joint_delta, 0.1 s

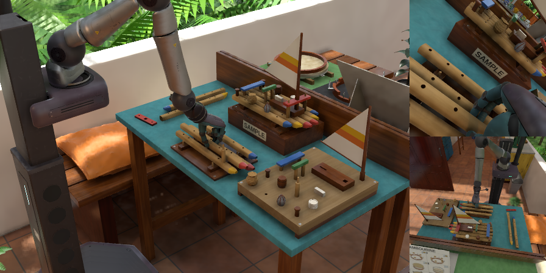R joints 51 59 8 112 -51 -25 4, 433 -237 65, -1 -2 -100, 100 1 -1, 19, tips 15 30 124, 23 65 125, 6 64 125, -10 43 56, -22 42 51. Torso joints 819. Base. Camera -476 -1471 986, 50 70 -50, 80 -59 -3

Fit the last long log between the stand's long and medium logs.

R496509496495505495494485t499513496i499494498m500492497r500500500l500500500 B500500500
